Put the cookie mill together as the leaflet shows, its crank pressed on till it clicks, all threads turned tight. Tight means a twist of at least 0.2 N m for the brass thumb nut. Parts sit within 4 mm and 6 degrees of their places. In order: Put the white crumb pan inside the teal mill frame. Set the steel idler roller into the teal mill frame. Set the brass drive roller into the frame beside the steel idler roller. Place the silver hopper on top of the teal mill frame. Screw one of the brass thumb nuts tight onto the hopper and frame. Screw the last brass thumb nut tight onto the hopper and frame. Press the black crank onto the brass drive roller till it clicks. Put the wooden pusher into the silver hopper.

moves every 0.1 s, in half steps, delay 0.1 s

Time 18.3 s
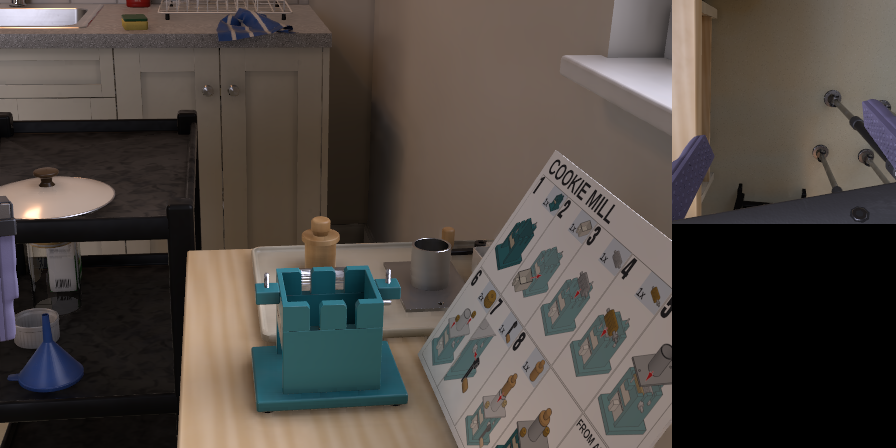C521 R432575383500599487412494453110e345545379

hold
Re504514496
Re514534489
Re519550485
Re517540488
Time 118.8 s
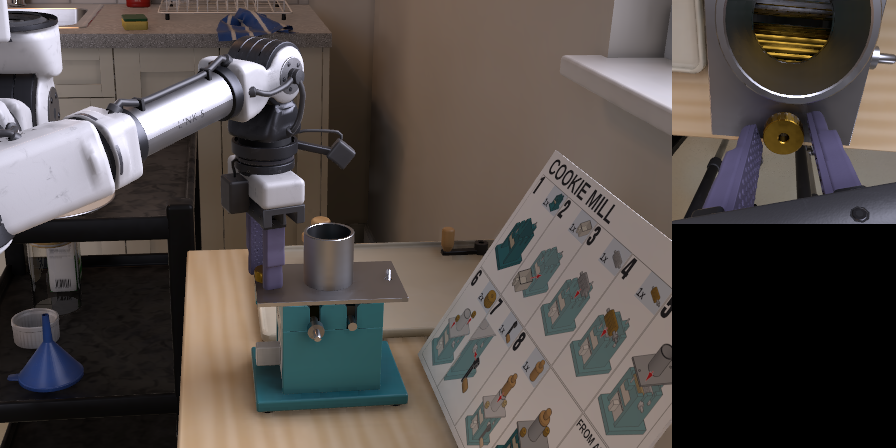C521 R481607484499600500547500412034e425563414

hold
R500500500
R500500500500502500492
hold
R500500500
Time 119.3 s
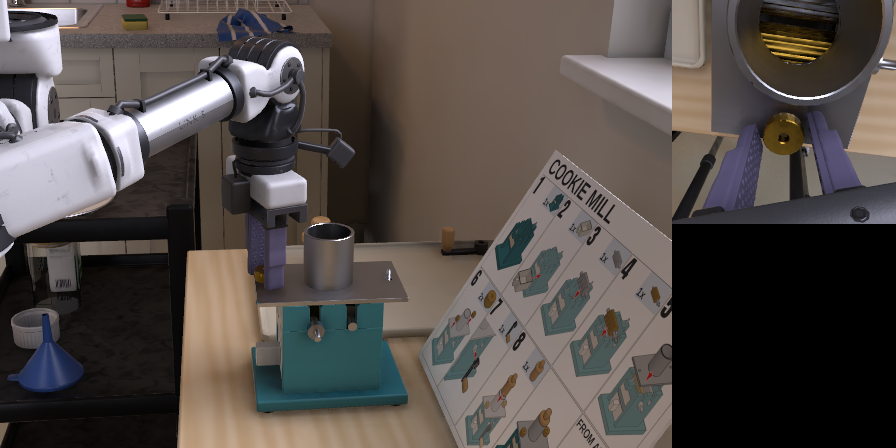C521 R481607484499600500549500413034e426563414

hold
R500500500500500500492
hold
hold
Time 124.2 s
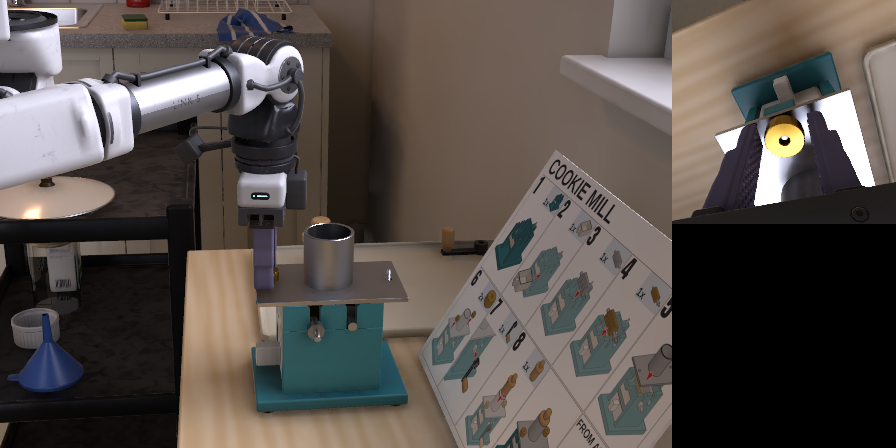C521 R481607484500600500489500599034e423554414

R500500500500388500500
R500500500501388498500e508528502
R500502500501388498500
R500500500499388497500e504520500
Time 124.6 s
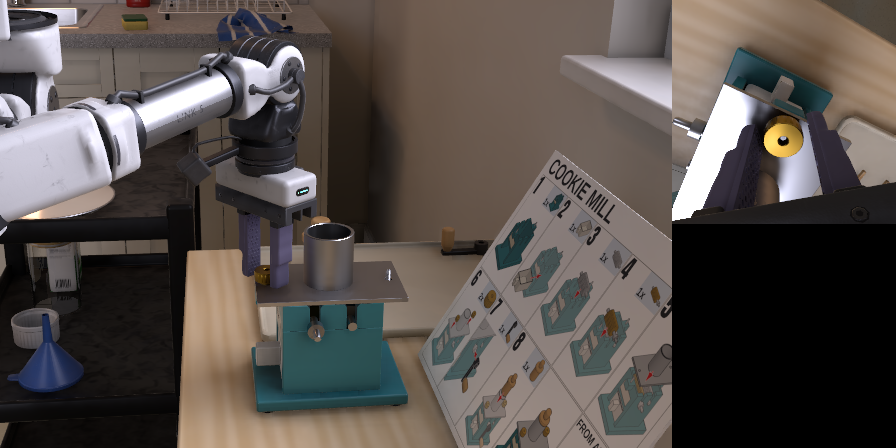C521 R481607484499600500419499558034e425560414

R500500500498388499500e500484500
R500500500500388500500e498488499
R500500500500388500500e503512499
R500500500501386498500e498506499
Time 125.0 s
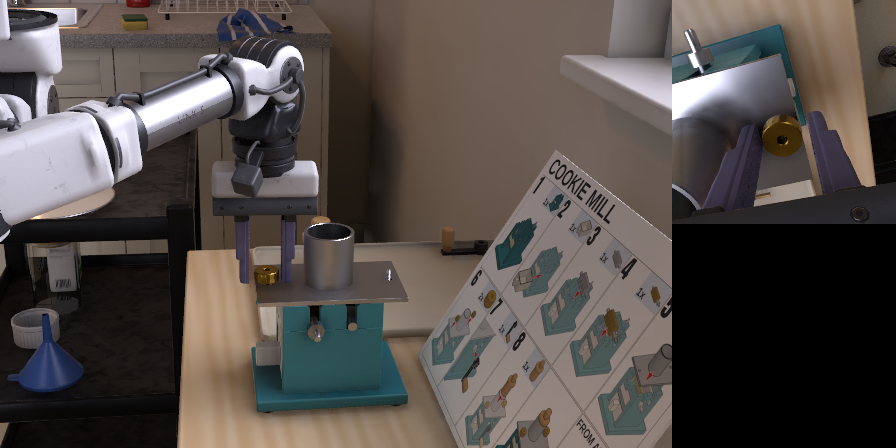C521 R481607484499600500402499479034e425561414

R500500500501386498500e494484499
R500500500500388500500
R500500500500388500500e506516501
R500500500501388498500e497494501
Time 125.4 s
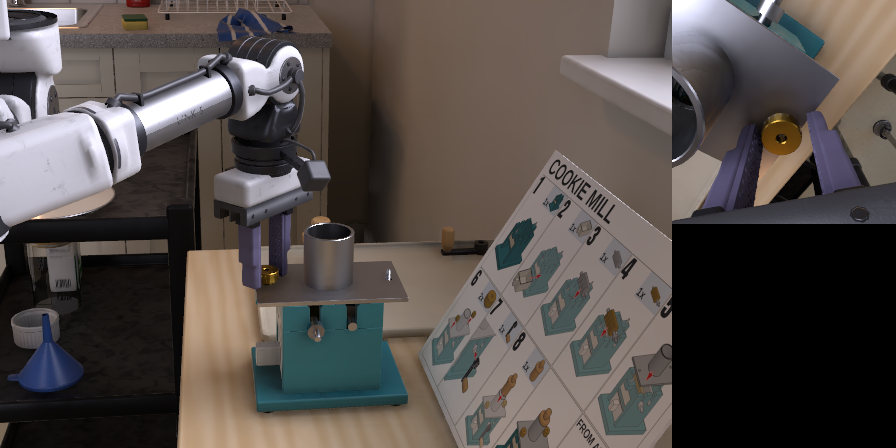C521 R481607484499600500450499413034e425562414

R500500500501388498500e496486500
R500500500501388498500e498504499
R500500500500412500500
R500500500500456500500
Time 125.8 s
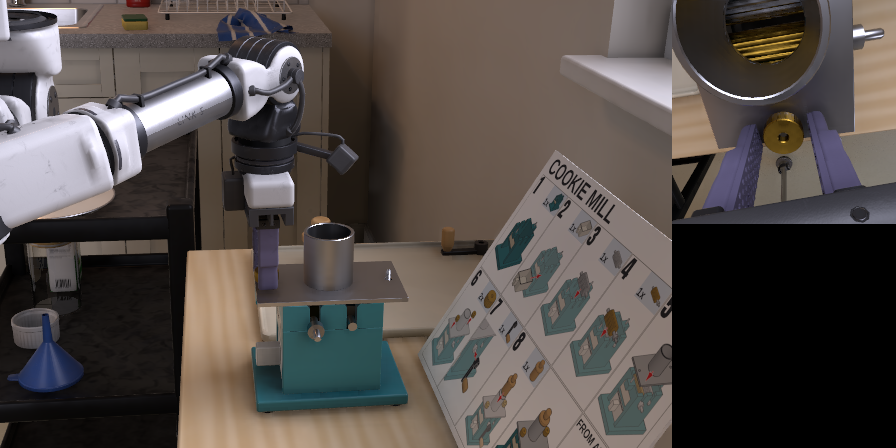C521 R481607484499600500531500405034e425562414

hold
hold
R500500500500502500492
hold
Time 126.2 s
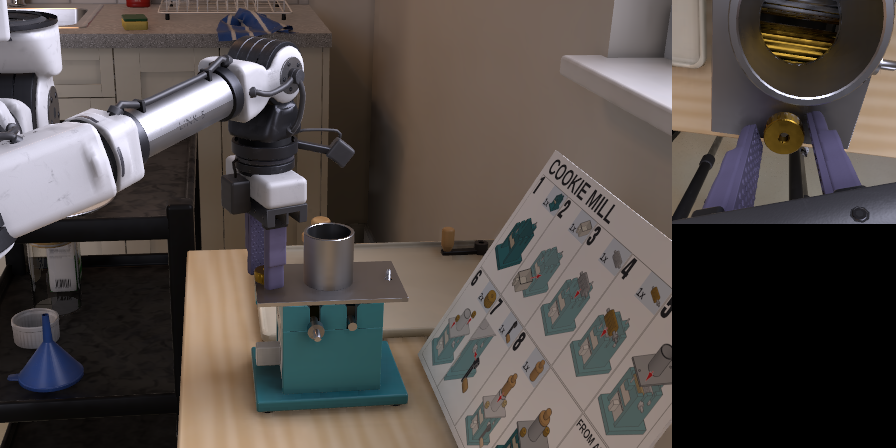C521 R481607484499600500549500413034e426563414

hold
hold
R500500500500500500492
hold
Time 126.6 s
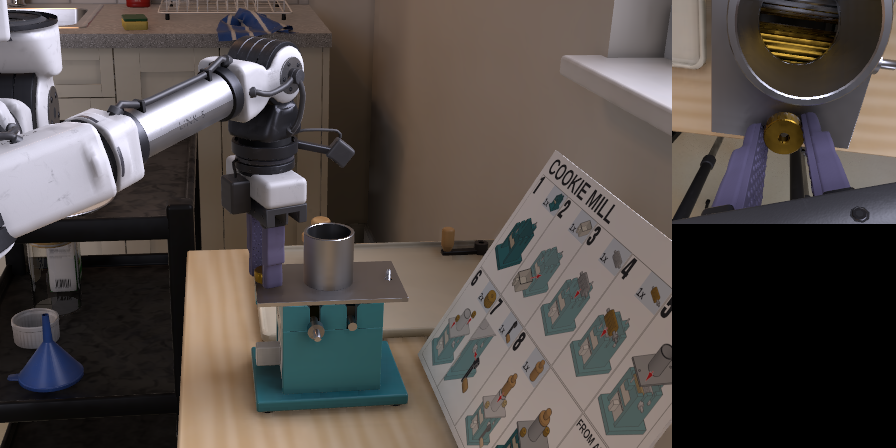C521 R481607484499600500548500413026e426563414

R500500500500500500492
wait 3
R500500500500544500500e497486501
R500500500500588500500
R500500500500606500500e493470501
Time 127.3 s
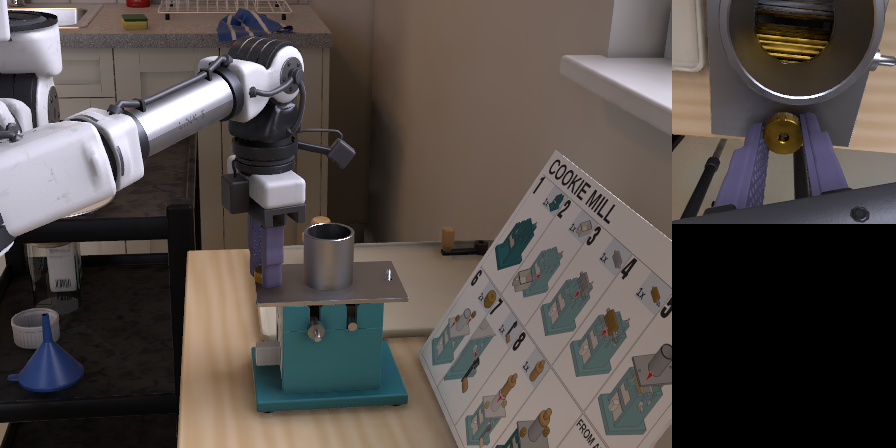C521 R481607484499600500537500407025e425562414

R500500500499608502500
R500500500499608502500e496466503
R501500498499608502500
R499500497500608500500e491468504
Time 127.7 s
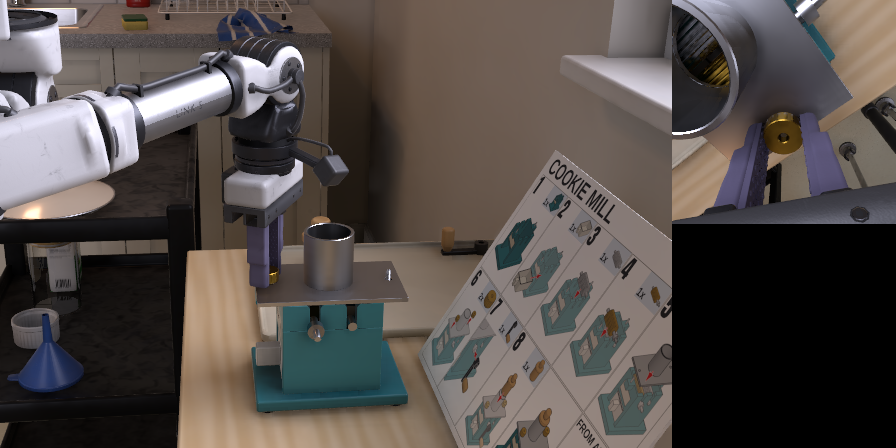C521 R481607484499600500460500408025e424556414

R499500497500608500500
R499500497499608502500e495464506
R499500497499608502500
R499500497499608502500e494460508
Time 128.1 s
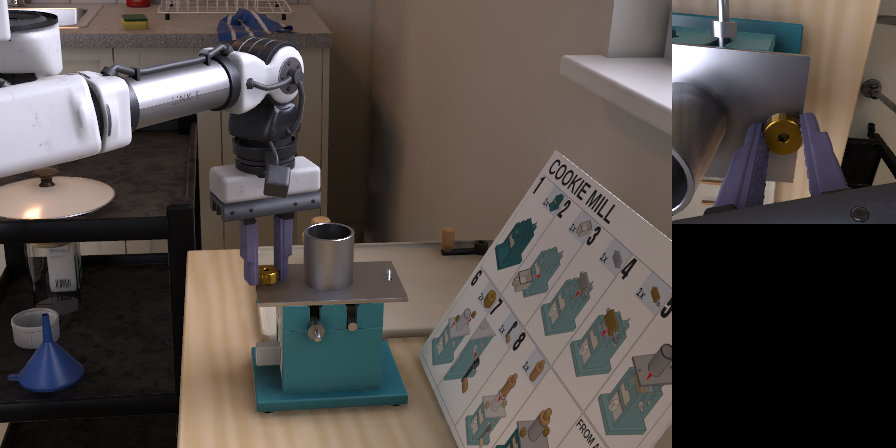C521 R482607484500600500406500465024e423549414

R497500496499608502500
R497500496499608502500e492464507
R497500496501608503500e494460512
R497500496501608503500
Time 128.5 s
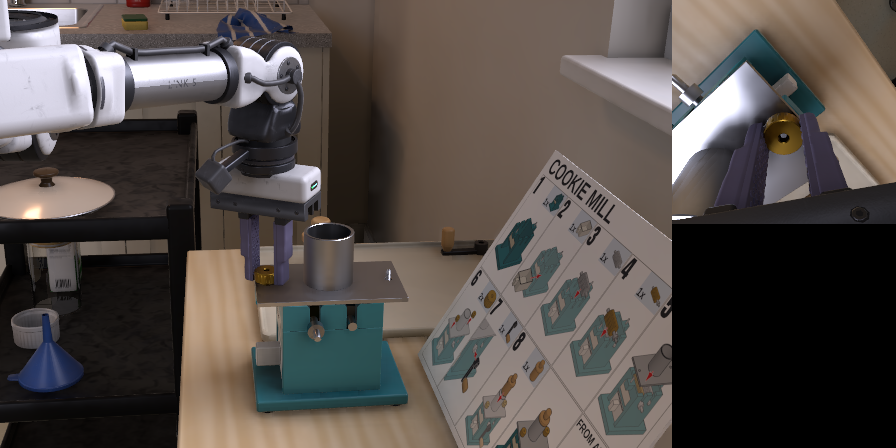C521 R482607484501600500410501543024e421542416

R496500498500608504500e499492502
R496500498500608504500
R496498498501608503500e499494502
R496498498499608502500e498508495
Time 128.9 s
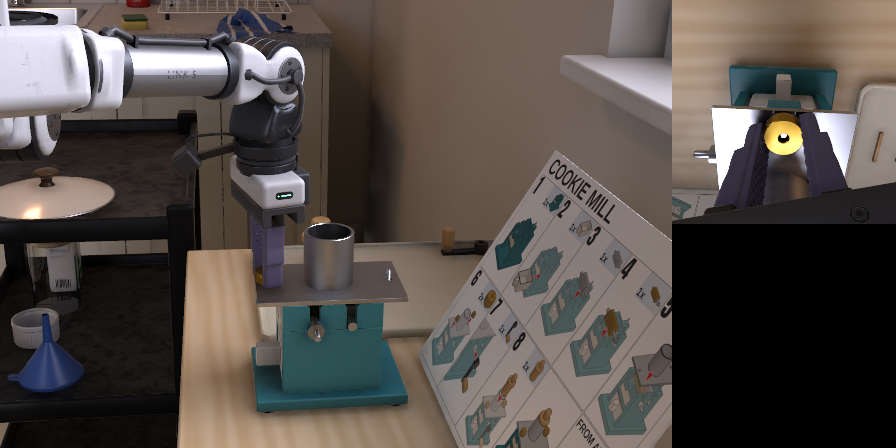C521 R482607484500600500469500595024e421537417

R496498498501606503500
R496498500501608503500e499496502
R496498500501608503500e498500499
R496498500501608503500e500502500
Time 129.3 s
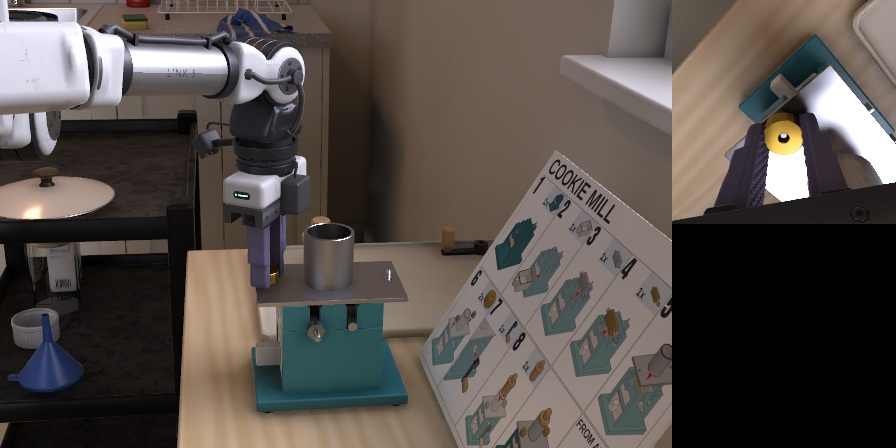C521 R482607484500600500546500589024e421537417

R497498501499602502500e503514495
R499500497500566500500
R499500497500526500492
hold
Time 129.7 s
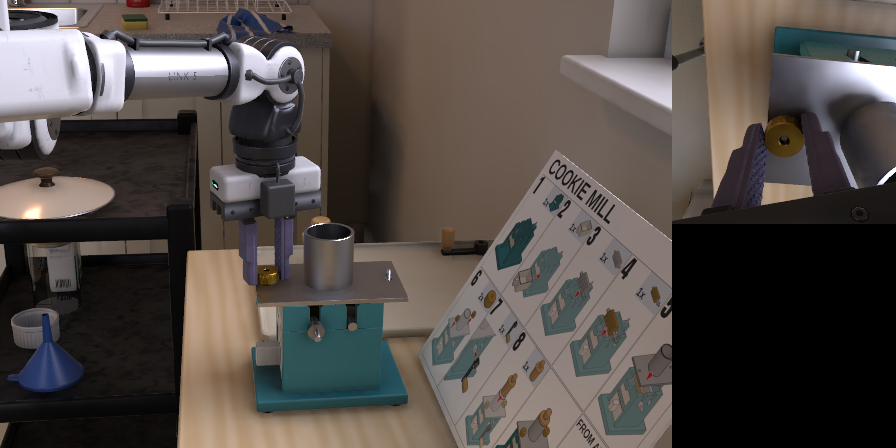C521 R482607484500600500591500542026e421539417

hold
hold
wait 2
R499500497500500500510
R499500497500500500509
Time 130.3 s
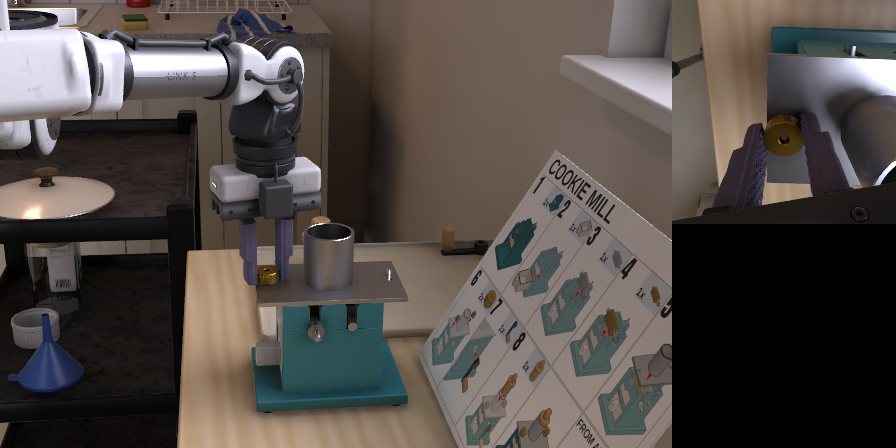C521 R482607484500600500592500539026e421539417

hold
hold
hold
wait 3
R500490500
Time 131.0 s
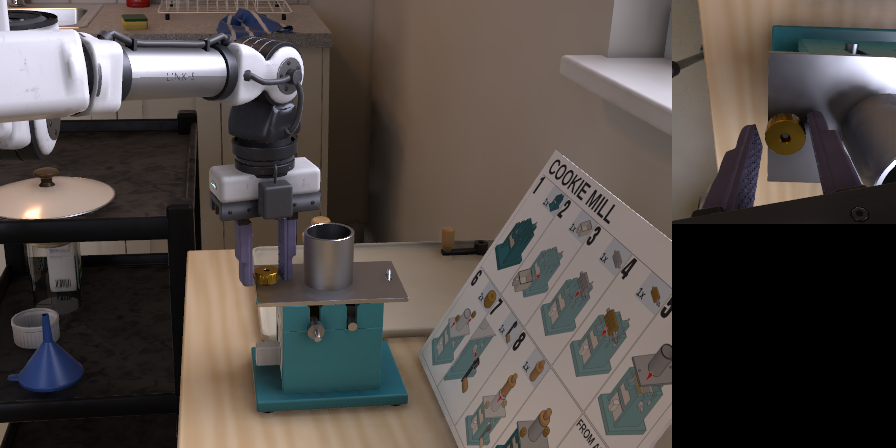C521 R481607484500600500592500539035e421539417

R499478502
R498462508500502500500
R502450519500504500500
R513448536500506500500e540496509
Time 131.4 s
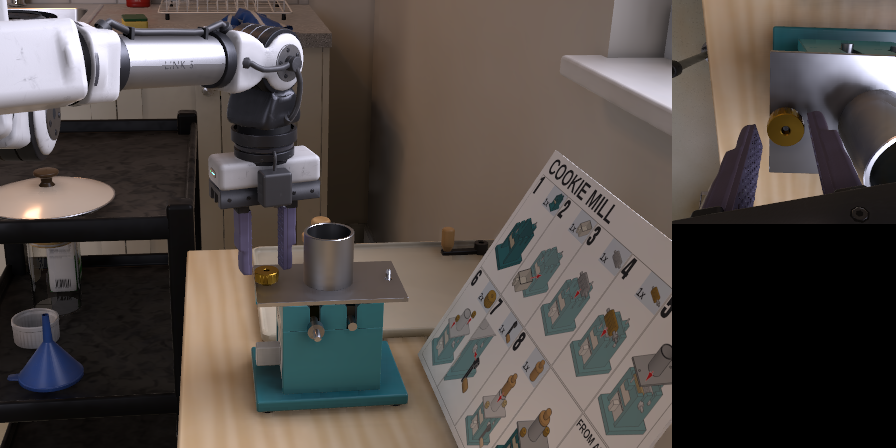C521 R481602484500600500592500539035e420537417

R528454552499508502500e571498516
R546472564499510502500e593492529
R561490569500510500500e609510537
R573506568500508500500e611518543
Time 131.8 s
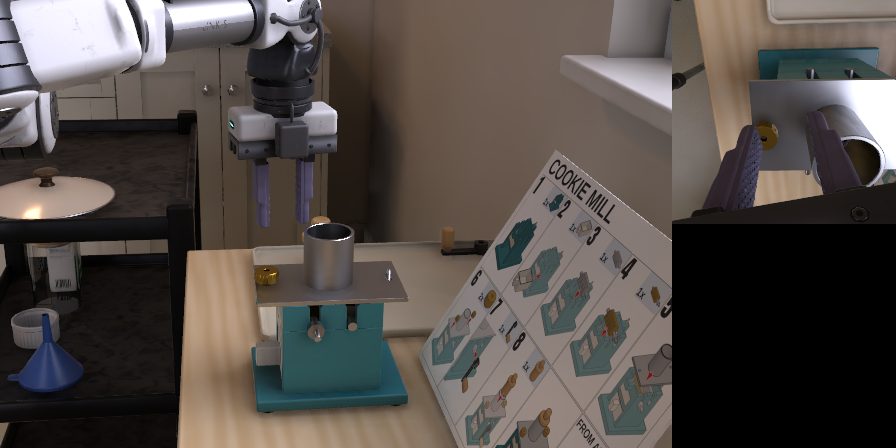C521 R487593495499600499594501534035e434535421

R579518565502508501500
R582526559500508500500
R582532555501506498500
R584534551501506498500
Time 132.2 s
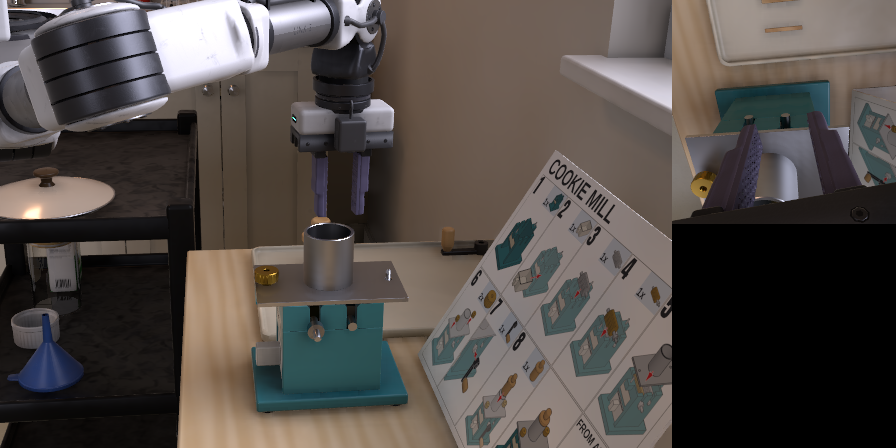C521 R503596509499600500596501527035e456538432

R585538550501506498500e568514557
R586540548499506497500
R587542544499506497500
R587544540501506498500
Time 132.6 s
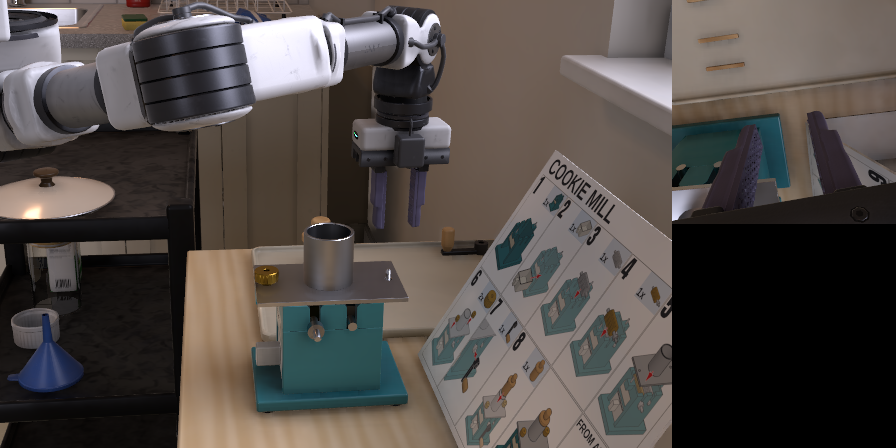C521 R521604520499600500597501523035e472542444

R587546537501506498500e552530562
R588548533501506498500e548530565
R588550531501506498500e544534565
R588552526499506497500
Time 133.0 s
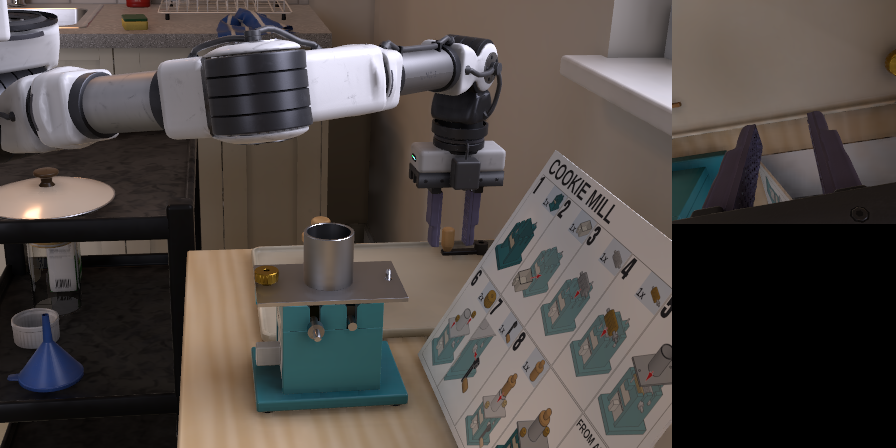C521 R540613529499600500598501519035e484549458

R586554521499506497500
R580550514501506498500
R571546507501506498500
R556538499499506497500
